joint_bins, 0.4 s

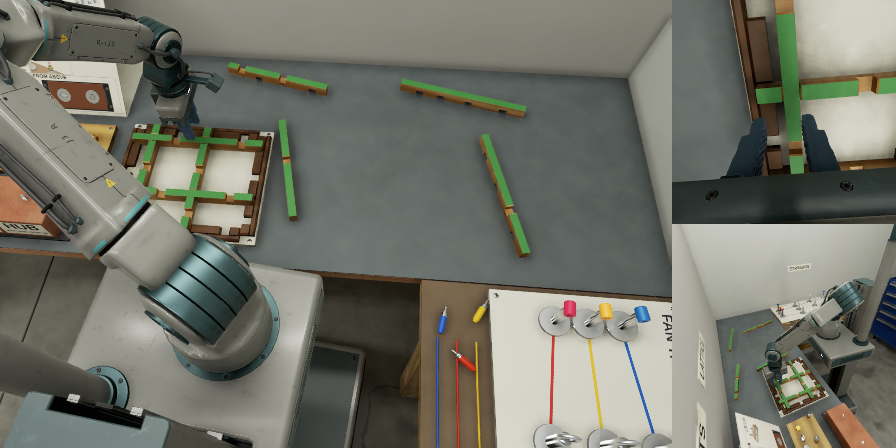R joints -67 53 -52 114 61 46 63, 471 213 918, 0 0 -100, -99 -10 0, 31. Torso joints 609. Base. Camera -123 -218 1762, 45 10 -89, 19 -98 -2

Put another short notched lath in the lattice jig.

170 147 120 80 120 157 139 72 129 128 128 128
